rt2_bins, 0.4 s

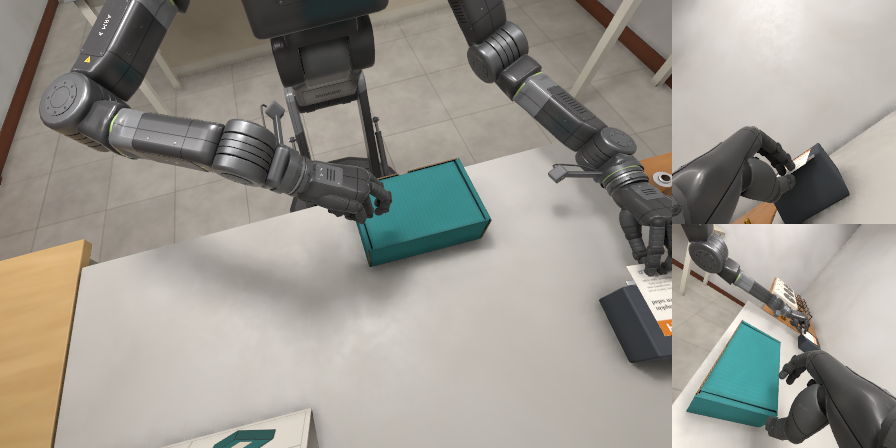R 459 -22 961, 4 17 -99, 21 96 17, 55, tips 15 12 125, 24 82 125, 7 82 125, -10 41 67, -21 39 60. L 648 426 880, 82 -8 -57, -57 5 -82, 2, tips 15 -37 125, 24 -53 126, 6 -55 126, -10 -40 63, -21 -39 56. Base. Camera 763 -57 1467, -49 -1 -87, 19 97 -12

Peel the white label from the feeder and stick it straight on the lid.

0 126 132 128 128 128 126 149 129 139 126 127 122 128 128 123 127 128 128 126 128 128 127 121 129 140 128 128 128 255 129 125 126 127 130 127 128 129 127 128 127 127 127 127 126 128 128 128
